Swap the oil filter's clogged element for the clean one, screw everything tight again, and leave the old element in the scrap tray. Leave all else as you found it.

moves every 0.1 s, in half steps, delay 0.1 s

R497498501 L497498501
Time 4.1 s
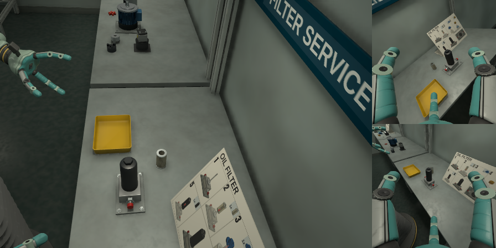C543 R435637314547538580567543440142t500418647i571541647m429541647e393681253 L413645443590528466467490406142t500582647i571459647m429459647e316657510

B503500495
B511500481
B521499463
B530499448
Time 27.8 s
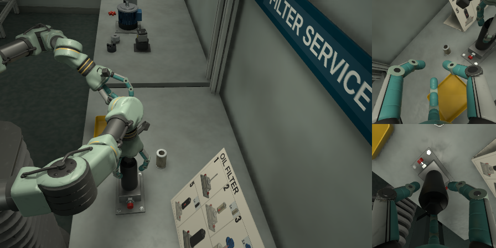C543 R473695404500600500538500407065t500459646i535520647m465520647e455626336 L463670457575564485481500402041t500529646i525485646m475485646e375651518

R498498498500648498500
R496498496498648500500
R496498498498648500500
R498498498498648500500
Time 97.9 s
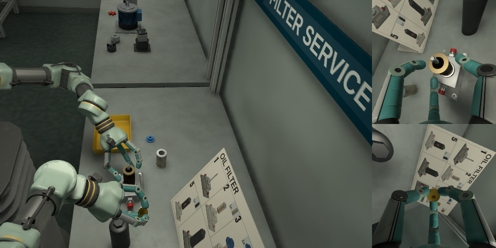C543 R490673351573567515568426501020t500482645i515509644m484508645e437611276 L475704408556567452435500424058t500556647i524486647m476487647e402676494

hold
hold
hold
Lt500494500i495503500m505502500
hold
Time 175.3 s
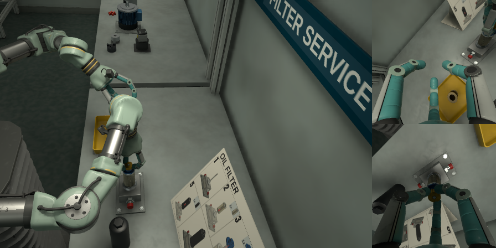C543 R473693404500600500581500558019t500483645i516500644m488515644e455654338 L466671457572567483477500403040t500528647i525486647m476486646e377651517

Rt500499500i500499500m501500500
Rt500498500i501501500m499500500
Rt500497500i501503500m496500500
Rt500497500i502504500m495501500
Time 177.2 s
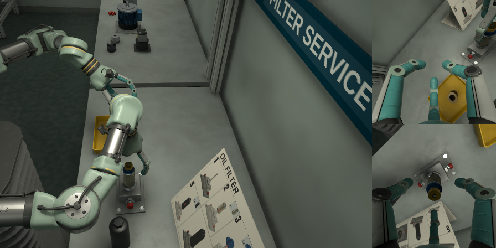C543 R473692404500600500580500560095t500444647i548527646m452528647e455653338 L466671457572567483477500403040t500528647i525486647m476486646e377651517

R498448472502404500500
R498460452502386500500
R497478432502378500500
R498488420502374500500
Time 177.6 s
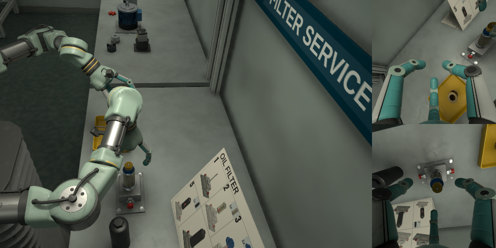C543 R473684401500600500544500590095t500444647i548528646m452528647e456643334 L466671457572567483477500403040t500528647i525486647m476486646e377651517

R499494414502372500500
R497496411500372500500
R497498409500372500500
R495498409500372500500
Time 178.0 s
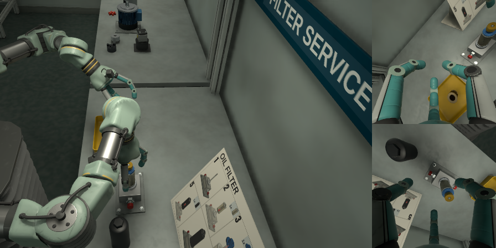C543 R474683388500600501475500597095t500444647i548528646m452528647e457637320 L466671457572567483477500403040t500528647i525486647m476486646e377651517

R497498409502372502500
R497498409502370502500
R497498411502370500500
R497500413500370500500
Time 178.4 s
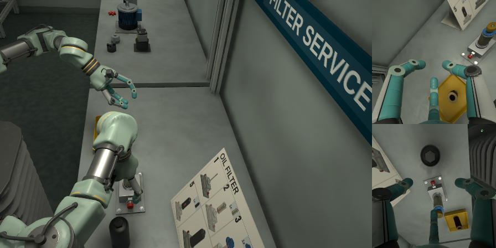C543 R473683373500600501417499556095t500444647i548528646m452528647e454633305 L466671457572567483477500403040t500528647i525486647m476486646e377651517

R498508422500372500500
R499520436500376500500
R498530454502388500500
R498534472502406500500
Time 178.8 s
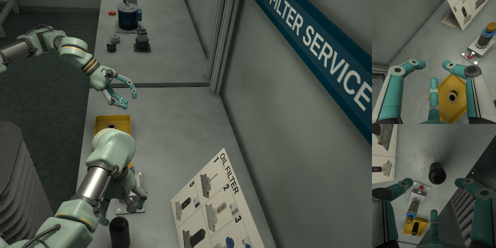C543 R473685360500600500401500487095t500444647i548528646m452528647e450629294 L466671457572567483477500403040t500528647i525486647m476486646e377651517

R497528486500434500500
R498518494500462500500
hold
hold
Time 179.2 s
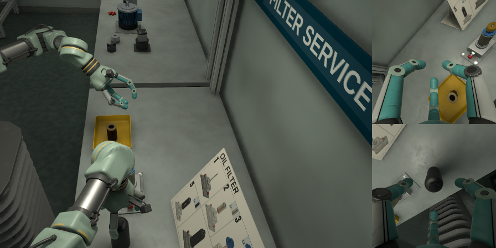C543 R473690357499600500416500447095t500444647i548528646m452528647e449629291 L466671457572567483477500403040t500528647i525486647m476486646e377651517

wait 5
R498498500
hold
hold
R496522500t500505500i495497500m504497500
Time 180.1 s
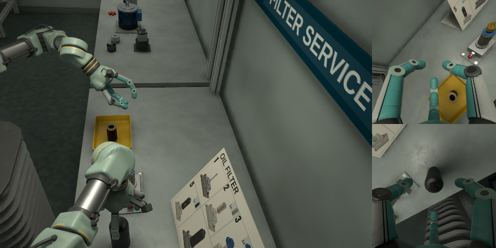C543 R473690357499600500417500445095t500444647i548528646m452528647e449630291 L466671457572567483477500403040t500528647i525486647m476486646e377651517

R496548502
R496570500498500498500m504497500
R496578500t500504500i495498500m505498500
R496574498t500504500i495498500m505498500
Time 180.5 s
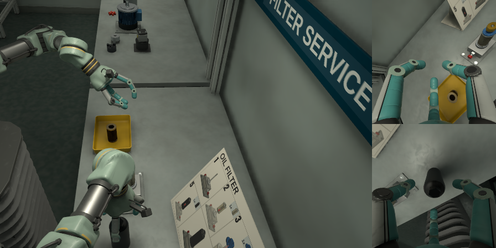C543 R473698357500600500417500445085t500449647i543525646m456525647e450633291 L466671457572567483477500403040t500528647i525486647m476486646e377651517

R496564498t500504500i496498500m505498500
R498542498t500505500i496497500m504497500
R498522498t500505500i496497500m504497500
Rt500505500i496497500m504497500
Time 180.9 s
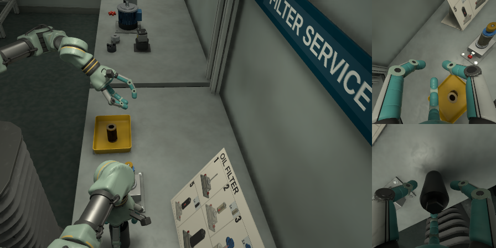C543 R473708357500600499417500445074t500455647i539522646m461523647e450640291 L466671457572567483477500403040t500528647i525486647m476486646e377651517

Rt500505500i496498500m504498500
Rt500505500i496498500m504498500
Rt500505500i496498500m504498500
Rt500506500i496498500m504498500
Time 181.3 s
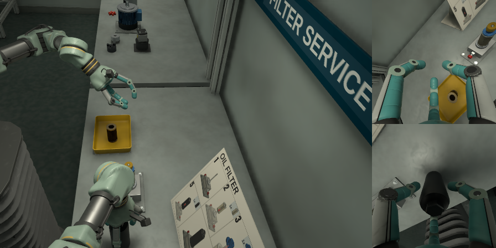C543 R473709357500600500417500445063t500461647i534520647m465520647e450641291 L466671457572567483477500403040t500528647i525486647m476486646e377651517

Rt500506500i496497500m504497500
Rt500506500i496497500m504497500
Rt500501500i496497500m501499500
Rt500506498i494497498m506497498
Rt500514495i484491494m517490494
R498498500t500522491i475485488m526485488
Rt500523491i473484487m528484487
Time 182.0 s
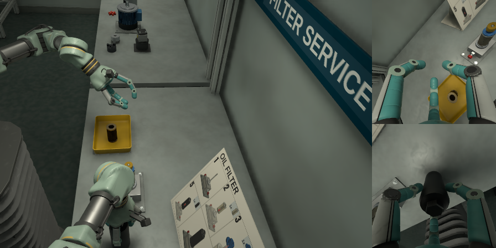C543 R473709357500600500417500445053t500467647i530517646m469518646e450641291 L466671457572567483477500403040t500528647i525486647m476486646e377651517

hold
hold
R498472498502492500500i474485488
R498448498502478500500m526483488
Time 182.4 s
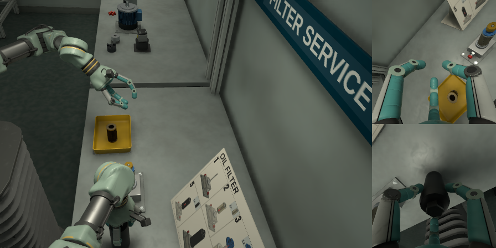C543 R473709357500600499417500445051t500468646i529517646m470518646e450641291 L466671457572567483477500403040t500528647i525486647m476486646e377651517

R498416500502448500500
R498394500500418500500
R498378500500394500500
R498372500500382500500
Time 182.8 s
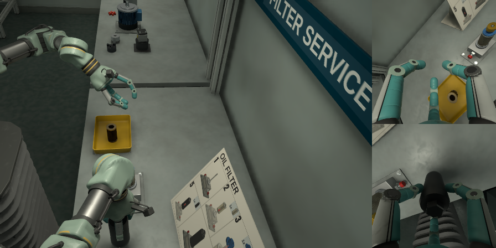C543 R473699357500600500432500427051t500468646i529517646m470518646e450633291 L466671457572567483477500403040t500528647i525486647m476486646e377651517

R498372502500376500500
R498376506500374502500
R498388520500372502500
R497402536500372502500
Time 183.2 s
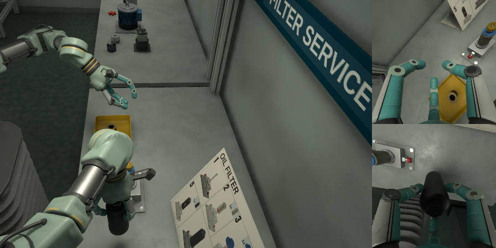C543 R473679358500600500492500400051t500468646i529517646m470518646e447618292 L466671457572567483477500403040t500528647i525486647m476486646e377651517

R498426558502372500500
R498446576502374500500
R499468596502374500500
R500484610500374500500
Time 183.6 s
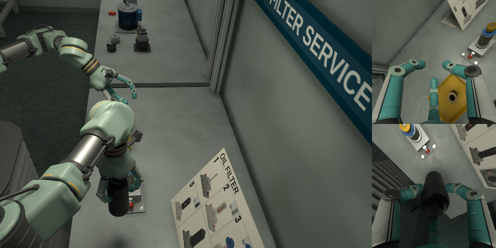C543 R473666366500600500560500420051t500468646i529517646m470518646e447607300 L466671457572567483477500403040t500528647i525486647m476486646e377651517

R499494620500372500500
R498500624502374500500
R497500622502376500500
R495500614502384500500
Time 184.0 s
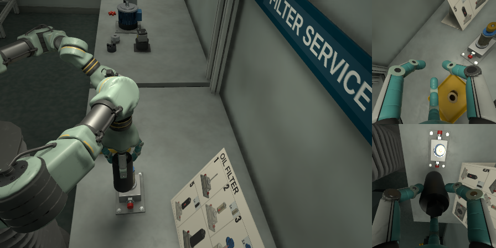C543 R473664385500600499598500478051t500468646i529517646m470518646e449604319 L466671457572567483477500403040t500528647i525486647m476486646e377651517

R497498594502404500500i473486488m526482488
R497498570502428498500
R497498542502456498500
hold
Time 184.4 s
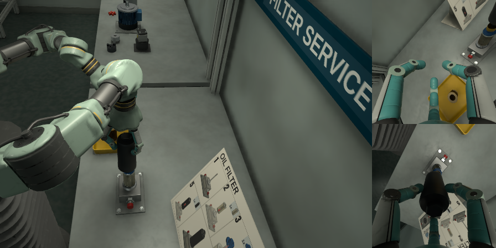C543 R473665402500600499594501535051t500468646i528517646m470517646e449604335 L466671457572567483477500403040t500528647i525486647m476486646e377651517

R498496504
hold
Ri475484488m527483487
R498496498500500500500
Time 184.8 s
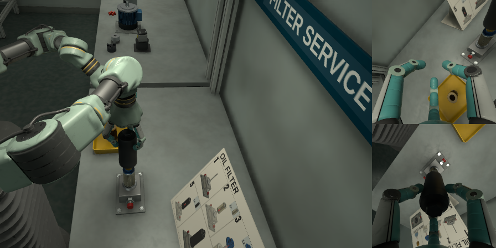C543 R473665404500600500590500543051t500468646i528518646m469517646e449604338 L466671457572567483477500403040t500528647i525486647m476486646e377651517

hold
hold
hold
hold
hold
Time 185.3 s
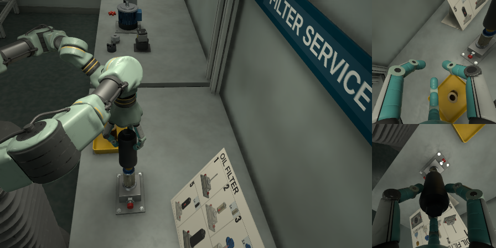C543 R473665404500600500590500544051t500468646i528517646m469517646e449604338 L466671457572567483477500403040t500528647i525486647m476486646e377651517

R496496494
hold
hold
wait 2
R496516498
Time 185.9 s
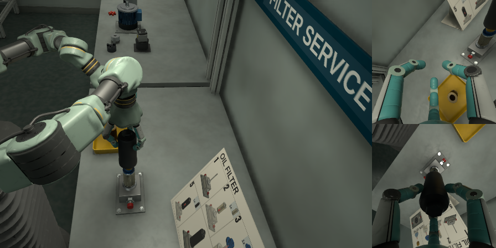C543 R473665404500600500590500543051t500468646i528517646m469517646e449604337 L466671457572567483477500403040t500528647i525486647m476486646e377651517

R496538498500496500500
R496562496500488500500
R498576496502476500500e522558498
R498586496502468500500
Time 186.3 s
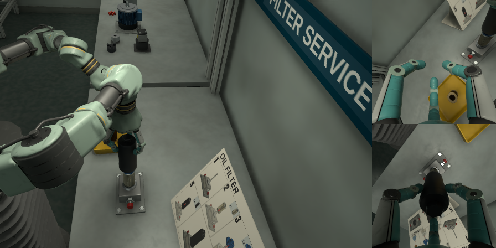C543 R473671404500600500588500547051t500468646i528517646m469517646e450607337 L466671457572567483477500403040t500528647i525486647m476486646e377651517

R496592496502462500500
R496584496500464500500
R496570496500470500500
R496550498500480500500i475484488m528484487
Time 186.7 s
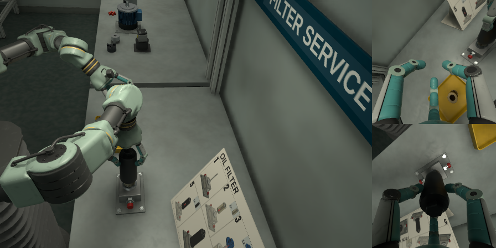C543 R473686404500600500578500563051t500468646i528517646m469517646e453617336 L466671457572567483477500403040t500528647i525486647m476486646e377651517

R496536498
R496530498500494500500
R498524496
R498516496
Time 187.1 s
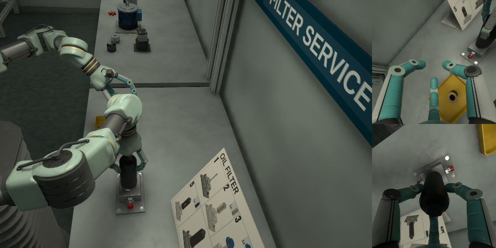C543 R473693404500600500573500568051t500468646i529517646m470518646e454621337 L466671457572567483477500403040t500528647i525486647m476486646e377651517

hold
R496500498
hold
hold
R496498498500544500500
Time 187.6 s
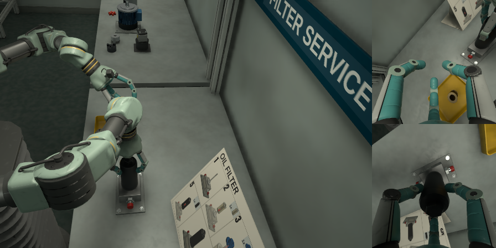C543 R473695404500600500573500569051t500468646i529517646m470518646e454623336 L466671457572567483477500403040t500528647i525486647m476486646e377651517

R496498498500588500500t500521492m527482487
R498498498500626500500
R498498498500640502500
R500498498498644502500
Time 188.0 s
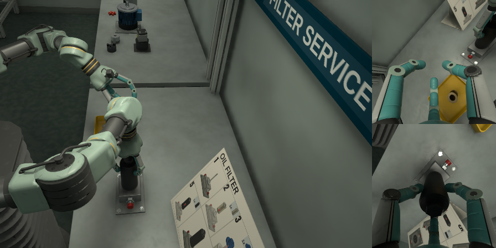C543 R473695404500600500596500529051t500468646i529516646m470518646e455624336 L466671457572567483477500403040t500528647i525486647m476486646e377651517

R500498496498644502500e504526504
R500498496498644500500
R500498496500646500500i473486488m526482487
R500498496500646500500
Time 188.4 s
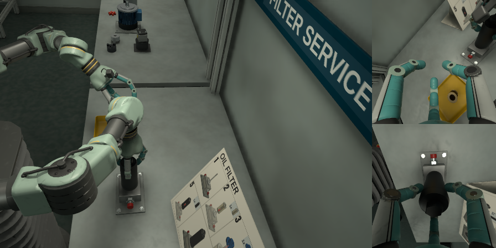C543 R473695404500600500587500451051t500467646i529516646m471518646e455627336 L466671457572567483477500403040t500528647i525486647m476486646e377651517

R500498494498646500500
R500498494498644500500
R500498494498644500500
R498498494500644500500e504534500
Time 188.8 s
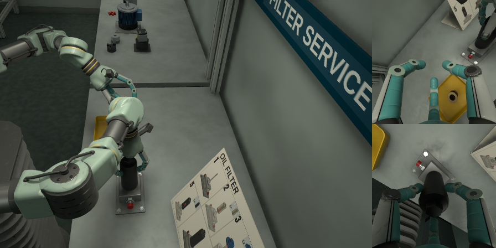C543 R474695404500600500524500403051t500467646i529516646m470517646e456629336 L466671457572567483477500403040t500528647i525486647m476486646e377651517

R498498494500646500500
R498498494500646500500
R498498494498646500500
R498498494498644500500
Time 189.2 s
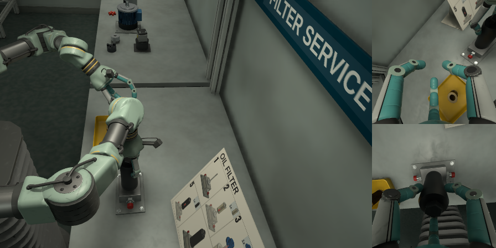C543 R474695404500600501446500416051t500467646i528516646m470517646e456634335 L466671457572567483477500403040t500528647i525486647m476486646e377651517

R498498494498644500500
R498498494500644500500
R496500494500644500500
R496500494500646500500
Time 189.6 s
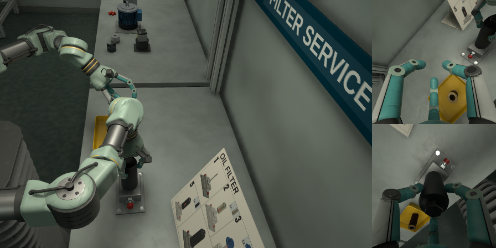C543 R474695404500600500402500481051t500467646i528516646m469517646e456638335 L466671457572567483477500403040t500528647i525486647m476486646e377651517

R496498494498646500500e499536510
R496498496498646502500
R496500496498644500500
R496498496500644500500
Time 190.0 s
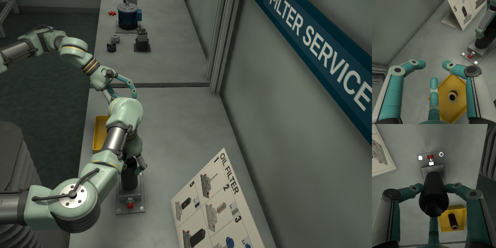C543 R473695403500600500419500558051t500467646i528517646m469517646e456643335 L466671457572567483477500403040t500528647i525486647m476486646e378651517

R496498496500644500500
R498498496500646500500e497520508
R498498496498646500500e497510508
R498498496498646500500
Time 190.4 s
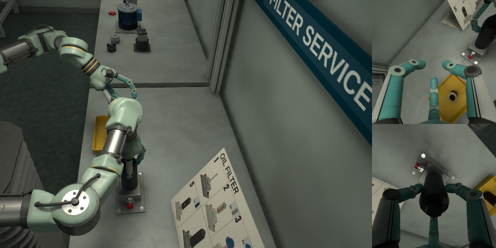C543 R473695404500600501486499599051t500468646i528517646m469517646e456648335 L466671457572567483477500403040t500528647i525486647m476486646e378651517

R498500496498642500500
R498500496498630500500
R498498496498618500500e493534515
R498498496498600500500e490546523
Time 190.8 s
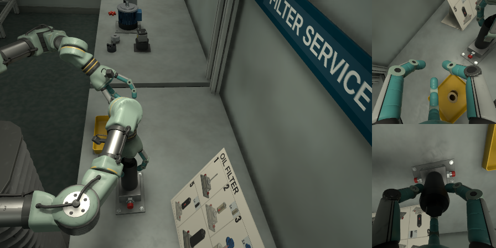C543 R473695404500600500559500581051t500468646i529517646m470518646e455651336 L466671457572567483477500403040t500528647i525486647m476486646e377651517

R498498496500568500500
hold
R498498496500514500500
hold
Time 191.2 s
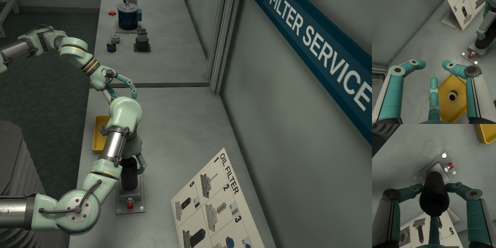C543 R473695404500600501584500554051t500468646i529517646m470518646e454657338 L466671457572567483477500403040t500528647i525486647m476486646e377651517

hold
Rt499520493i475486489m525482488
R498500496500496500500t500510497i487493496m512491496
R498500494500490500500t500499500i500500501m500500501
R498500494500472500500t500498500i501501500m499501500e504482498
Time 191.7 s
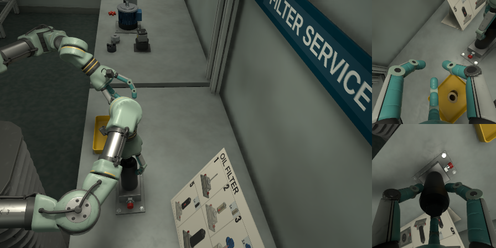C543 R473695404500600501585500553051t500467646i529517646m470518646e454657339 L466671457572567483477500403040t500528647i525486647m476486646e378651517

R498500496498448500500t500497500i502501500m498501500
R498500496500416500500t500497500i502500500m497502500
R498498498500388500500t500495500i504501499m495502500
R498496498502370500500t500495500m497501500
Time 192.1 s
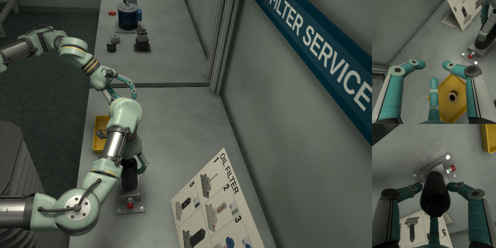C543 R473696403500600500570500571058t500464646i533519647m468519646e455654337 L466671457572567483477500403040t500528647i525486647m476486646e377651517

R498494498502362500500i502501500
R498496496502362500500m499500500
R498496496502362500500
R500498498502360500500
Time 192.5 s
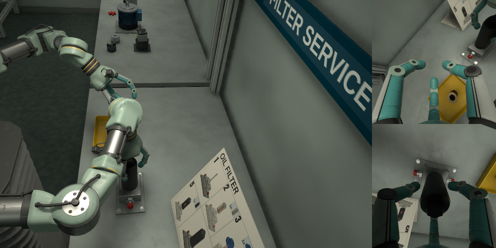C543 R473695403500600500503500600065t500459646i536520646m465520646e456648336 L466671457572567483477500403040t500528647i525486647m476486646e377651517

R500496498500360500500
R500496498500360500500
R498496498502360500500
R498496498502360500500
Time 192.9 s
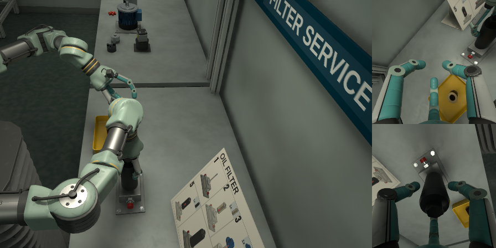C543 R474696403500600500432500573065t500459646i535520647m465520646e456642335 L466671457572567483477500403040t500528647i525486647m476486646e377651517

R498498496502360500500
R498496498502360500500
R498496498502360500500
R498496498502360500500
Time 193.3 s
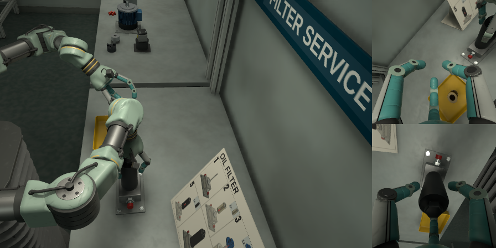C543 R474696403500600500400500503065t500459646i535520647m465520646e456637334 L466671457572567483477500403040t500528647i525486647m476486646e377651517

R498496498502360500500e498480504
R498498498502360500500
R498498498502360500500
R498496498502360500500
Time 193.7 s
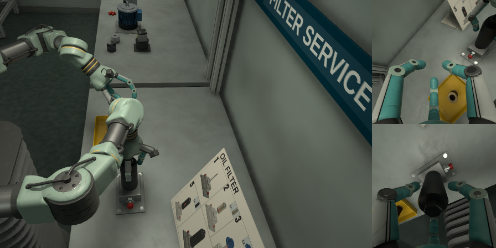C543 R474695403499600500427500431065t500459646i535520647m465520646e456633335 L466671457572567483477500403040t500528647i525486647m476486646e377651517

R498496498500360500500
R498496498502360500500
R498496498502360500500
R498498498502360500500
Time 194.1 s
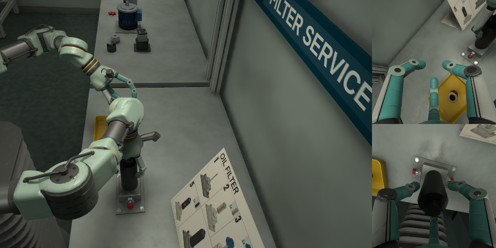C543 R474695404499600500498500400065t500459646i535520647m465520646e455629336 L466671457572567483477500403040t500528647i525486647m476486646e377651517

R498496498502360500500
R496498498502360500500
R496496498502360500500e498492502
R498496496502360500500
